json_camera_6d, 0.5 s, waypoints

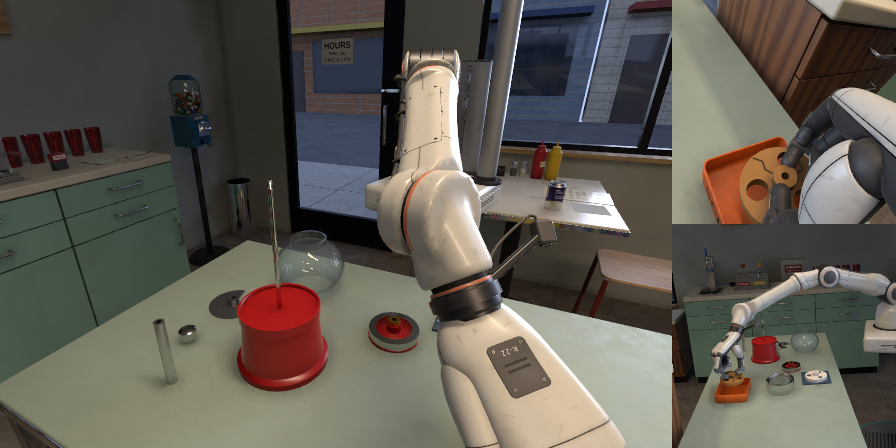R 205 257 338, 25 89 38, 21 34 -92, 9, tips 24 44 154, 25 85 157, 9 64 89, -14 61 80, -31 60 72. Base. Camera 450, -1 -93 -38
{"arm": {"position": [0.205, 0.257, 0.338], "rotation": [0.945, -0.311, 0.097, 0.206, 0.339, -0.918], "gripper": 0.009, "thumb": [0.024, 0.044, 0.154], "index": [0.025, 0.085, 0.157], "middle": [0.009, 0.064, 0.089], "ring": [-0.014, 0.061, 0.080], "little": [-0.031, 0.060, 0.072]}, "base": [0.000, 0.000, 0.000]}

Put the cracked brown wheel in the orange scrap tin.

{"arm": {"position": [0.205, 0.263, 0.340], "rotation": [0.946, -0.310, 0.095, 0.200, 0.329, -0.923], "gripper": 0.000, "thumb": [0.027, 0.057, 0.149], "index": [0.027, 0.073, 0.151], "middle": [0.009, 0.063, 0.090], "ring": [-0.014, 0.060, 0.080], "little": [-0.030, 0.059, 0.073]}, "base": [0.000, 0.000, 0.000]}
